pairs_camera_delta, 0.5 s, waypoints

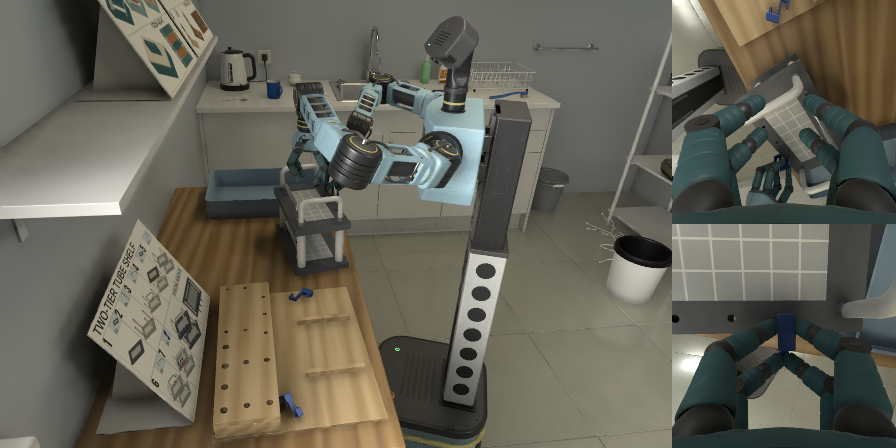R -9 -126 1583, -36 84 40, -31 -52 80, 11, tips 18 -11 131, 19 16 131, -19 6 128, -19 -7 128. L -75 -131 1323, -2 87 49, -97 -14 21, 34, tips 19 25 132, 19 -25 131, -19 -24 131, -19 24 131. Base. Camera 859, 2 -87 -49

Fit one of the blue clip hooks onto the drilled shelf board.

R: position x=-6 y=+11 z=+5 rotation rx=+0.5 ry=+0.6 rz=+0.0 grip=-11 thumb thumb_x=+0 thumb_y=+9 thumb_z=-4 index index_x=+0 index_y=-15 index_z=-6 middle middle_x=+0 middle_y=-5 middle_z=-2 ring ring_x=+0 ring_y=+5 ring_z=-2 | L: position x=+0 y=+0 z=+0 grip=+1 index index_x=+0 index_y=-1 index_z=+0 middle middle_x=+0 middle_y=+1 middle_z=+0 ring ring_x=+0 ring_y=+0 ring_z=+0 | base forward=-1 left=+0 turn_left=+0.0
